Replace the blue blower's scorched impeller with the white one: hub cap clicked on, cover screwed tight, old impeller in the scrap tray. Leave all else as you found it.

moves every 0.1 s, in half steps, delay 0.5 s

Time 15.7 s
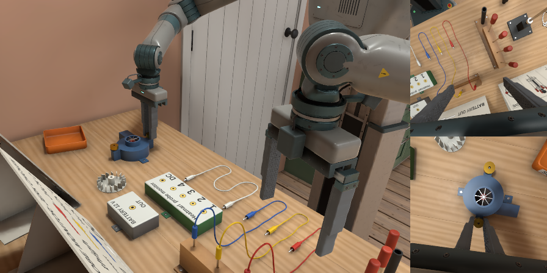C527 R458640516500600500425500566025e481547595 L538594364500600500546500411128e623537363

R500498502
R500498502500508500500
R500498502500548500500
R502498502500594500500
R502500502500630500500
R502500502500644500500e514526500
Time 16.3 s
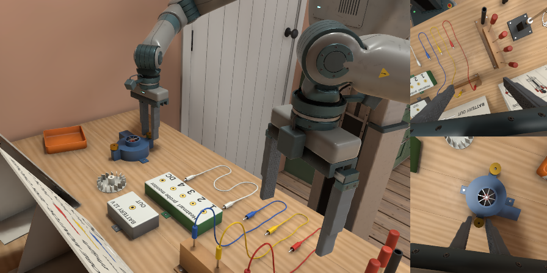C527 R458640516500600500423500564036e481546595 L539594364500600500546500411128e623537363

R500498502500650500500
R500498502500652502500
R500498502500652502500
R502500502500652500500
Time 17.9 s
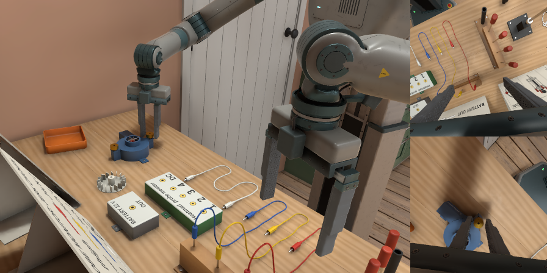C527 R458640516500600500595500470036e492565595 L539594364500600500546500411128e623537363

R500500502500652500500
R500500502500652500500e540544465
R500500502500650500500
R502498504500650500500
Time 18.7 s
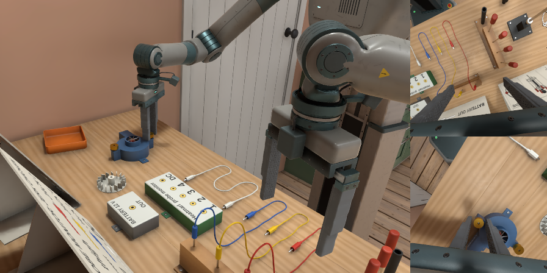C527 R458640516500600500446500416036e506581587 L539594364500600500546500411128e623537363

hold
hold
hold
hold
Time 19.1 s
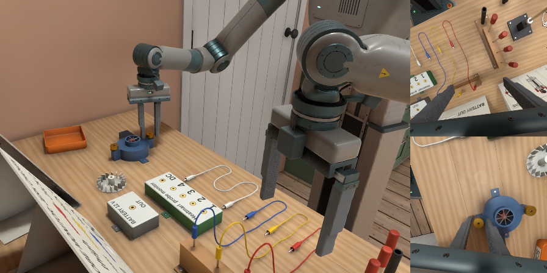C527 R458640516501600499403500474036e512587581 L539594364500600500546500411128e623537363

hold
R502498504500452500500
R500498502500404500500
R500498502500366500500
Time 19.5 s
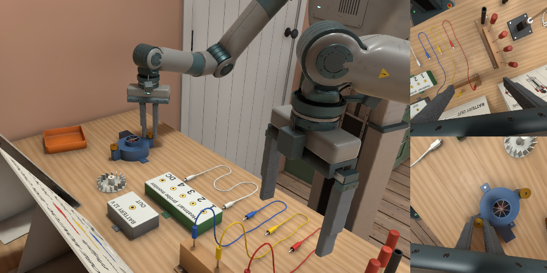C527 R458640516500600500400500499023e515589578 L538594364500600500546500411128e623537363

R500498502500352500500e445450545
R501498504500350500500
R501498504500348500500
R502498502500350500500
R502498502500348500500
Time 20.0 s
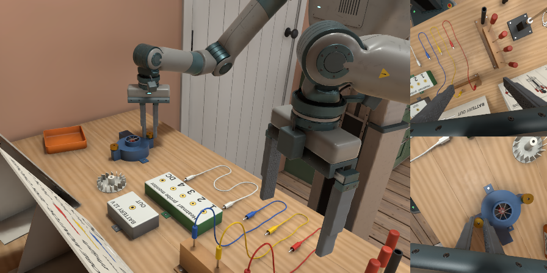C527 R458640516500600500405500470023e511585582 L539594364500600500546500411128e623537363

R502498502500348500500
R502498502500348500500
R502498502500348500500
R502498502500348500500
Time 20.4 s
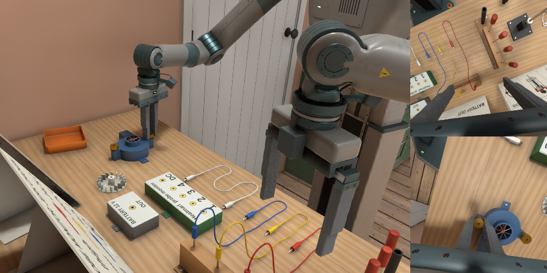C527 R458640516500600500460500408023e503577589 L539594364500600500546500411128e623537363

R502498502500348500500
R502498502500348500500
R502498502500350500500
R502498502500350500500
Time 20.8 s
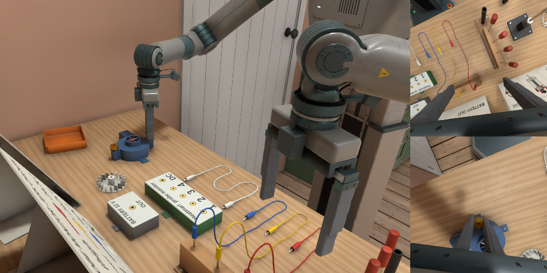C527 R458640516500600500534500406023e498572592 L538594364500600500546500411128e623537363

R502498502500348500500
R502498502500348500500e469458498
R502498502500348500500
R502498502500348500500
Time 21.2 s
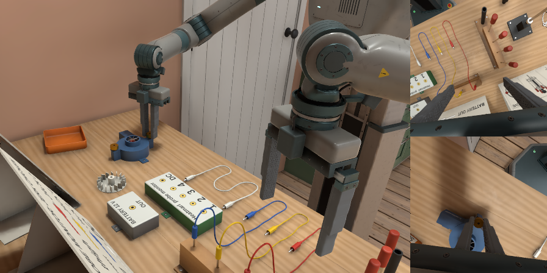C527 R458640516500600500597500474023e491563595 L538594364500600500546500411128e623537363

R502498502500348500500
R502498502500348500500
R502498502500348500500
R502498502500348500500
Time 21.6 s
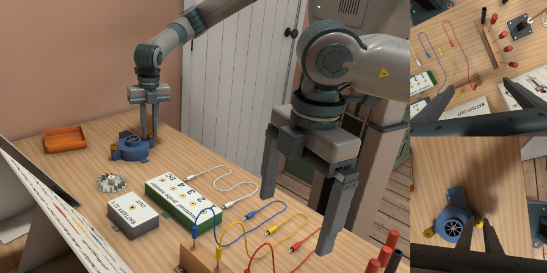C527 R458640516500600500583500556023e487556596 L539594364500600500546500411128e623537363

R502498502500348500500
R502498502500356500500
R502498502500396500500
R502498502500442500513
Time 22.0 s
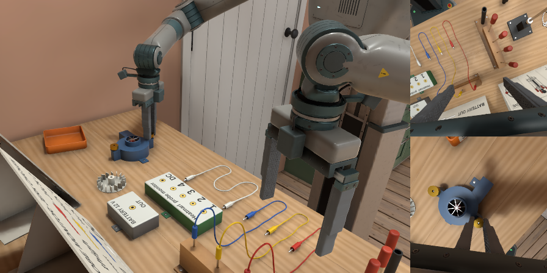C527 R458640516500600500512500599023e483551595 L538594364500600500546500411128e623537363

hold
hold
hold
R500498502
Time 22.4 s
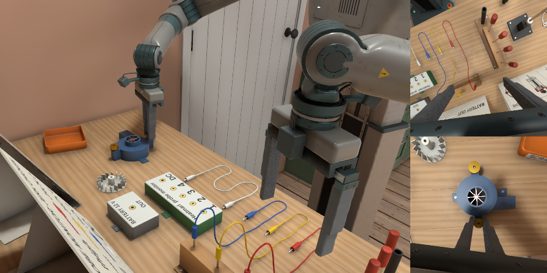C527 R458640516500600500434500575023e481547595 L539594364500600500546500411128e623537363

hold
hold
R500498502500548500500
R500498502500596500500
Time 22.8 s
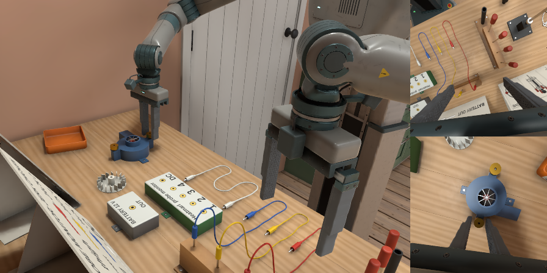C527 R458640516500600500423500563036e481546594 L539594364500600500546500411128e623537363

R500498502500634500500
R502500502500646502500e514526500
R502500502500650502500
R502500502500652502500
R500498502500652500500
R502498502500652500500
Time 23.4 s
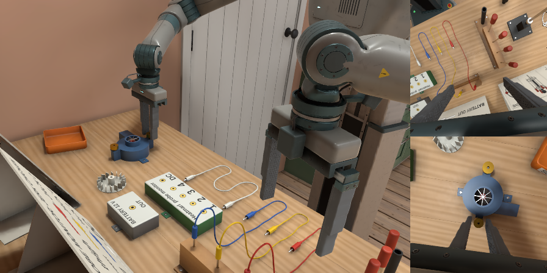C527 R458640516501600500445500584036e482549595 L539594364500600500546500411128e623537363

R500498502500652500500
R502500502500652500500
R502500504500652500500
R502500502500652500500
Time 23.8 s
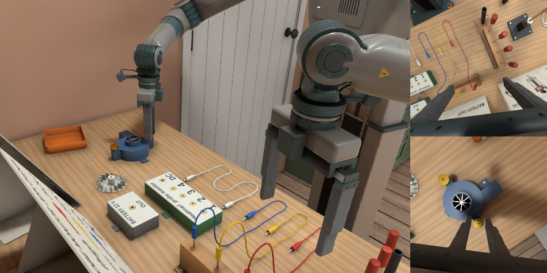C527 R458640516500600500527500596036e485553595 L539594364500600500546500411128e623537363

R500498502500652500500
R500498502500652500500
R500498502502652500500e524536485
R502500502502650500500
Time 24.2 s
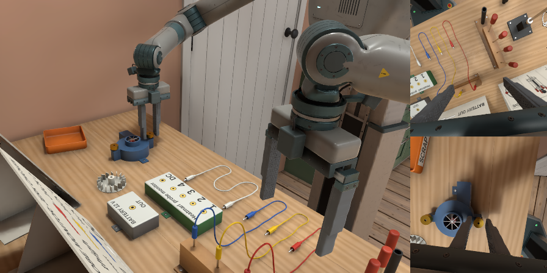C527 R458640516500600500590500543036e489559595 L539594364500600500546500411128e623537363

R500498502502650500500
R502500502500652500500
R502498502500652500500
R502500502500652502500
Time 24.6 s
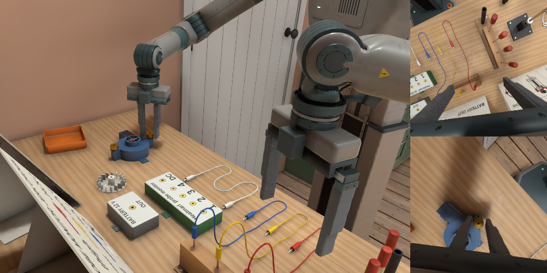C527 R458640516500600500591500459036e493566594 L539594364500600500546500411128e623537363

R500498502500652502500
R500500502500652500500
R501498504500652500500e542544462
R502500502500650500500
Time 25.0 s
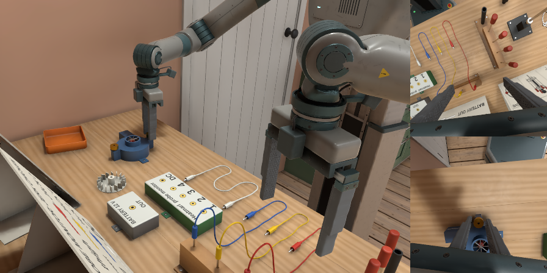C527 R458640516501600500529500404036e498573592 L539594364500600500546500411128e623537363

R502500502502650500500
R502500502502644500500
R502500504502604500500
R502500504500558502464
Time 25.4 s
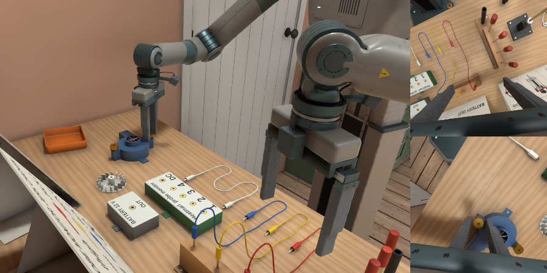C527 R458640516500600499446500416036e506581587 L539594364500600500546500411128e623537363

R501498504500522502500
hold
hold
hold
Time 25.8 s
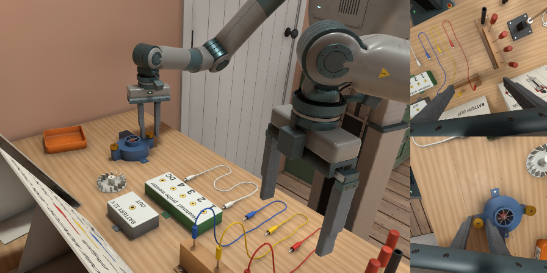C527 R458640516501600500403501474036e512586581 L539594364500600500546500411128e623537363

hold
R500498502500452500500e476480519
R500498502500404500500
R502498502500366502500
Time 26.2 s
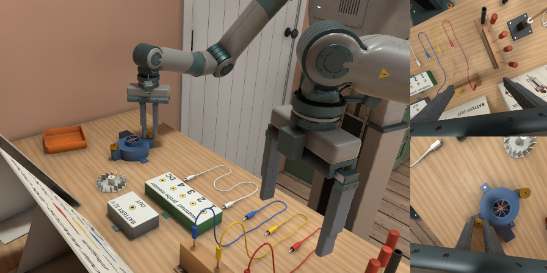C527 R458640516500600500400500500023e515589578 L539594364500600500546500411128e623537363

R502498502500352500500
R502498502500350500500
R502498502500348500500e448448535
R502498502500348500500
R502498502500348500500
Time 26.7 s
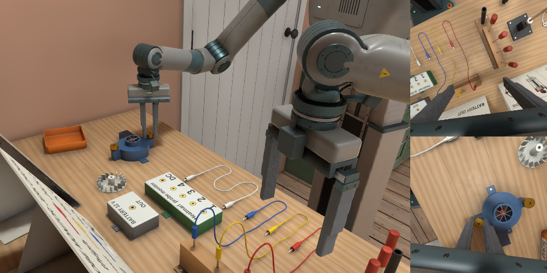C527 R458640516500600500405500470023e512587581 L539594364500600500546500411128e623537363

R502498502500350500500
R502498502500350500500
R502498502500348500500
R502498502500348500500
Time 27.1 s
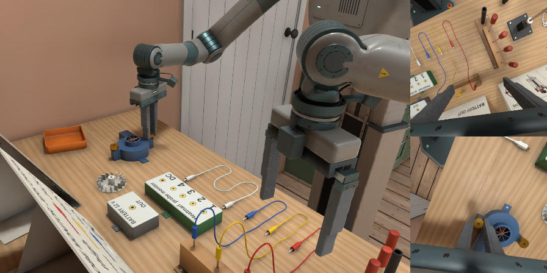C527 R458640516500600500460500408023e504579588 L539594364500600500546500411128e623537363

R502498502500348500500
R502498502500348500500
R502498502500348500500
R502498502500348500500
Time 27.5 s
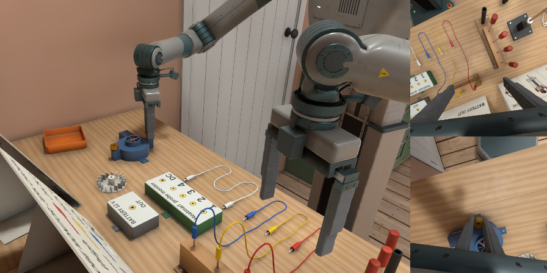C527 R458640516500600500552500415023e496569593 L538594364500600500546500411128e623537363

R502498502500348500500
R502498502500348500500
R502498502500348500500
R502498502500348500500
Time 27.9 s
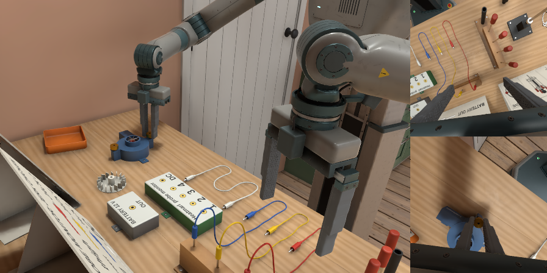C527 R458640516500600500599500484023e491563595 L539594364500600500546500411128e623537363

R502498502500348500500e475460493
R502498502500348500500
R502498502500350500500
R502498502500350500500
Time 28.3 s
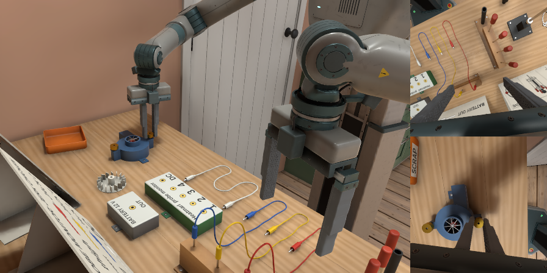C527 R458640516500600500576500565023e487557595 L539594364500600500546500411128e623537363

R502498502500348500500
R502498502500356500500
R502498502500396500500
R502498502500442500513
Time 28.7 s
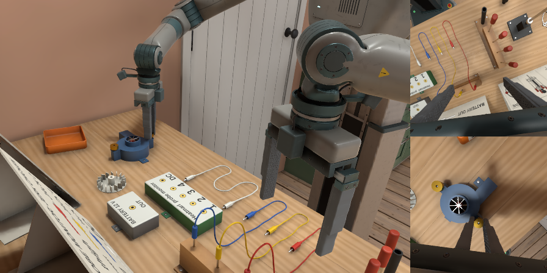C527 R458640516500600500501500600023e483550595 L539594364500600500546500411128e623537363

hold
hold
hold
hold
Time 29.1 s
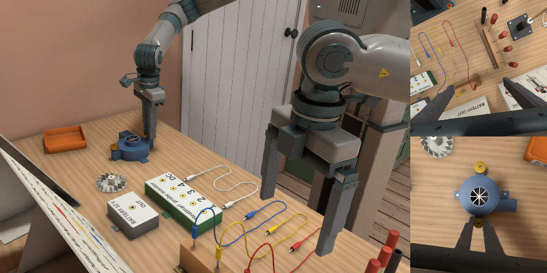C527 R458640516500600500430500571023e481546595 L538594364500600500546500411128e623537363

hold
R500498502500548500500
R500498502500596500500
R500498502500634500500
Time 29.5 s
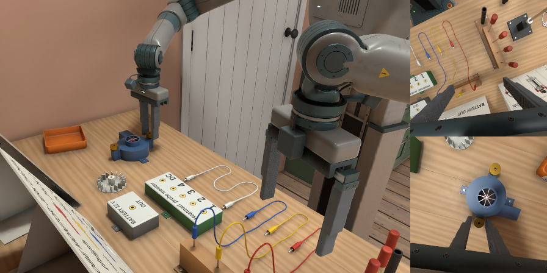C527 R458640516500600500423500564036e481545595 L539594364500600500546500411128e623537363

R500500502500646500500
R502500502500650500500
R502500502500650500500
R500498502500652502500e516530496
R500498502500652500500
R500498502500652500500
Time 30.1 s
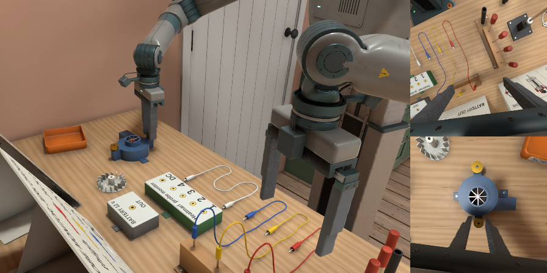C527 R458639516500600500454500589036e482548595 L539594364500600500546500411128e623537363

R502498502500652500500
R502500502502652500500
R502500502502652500500
R502500502500652500500
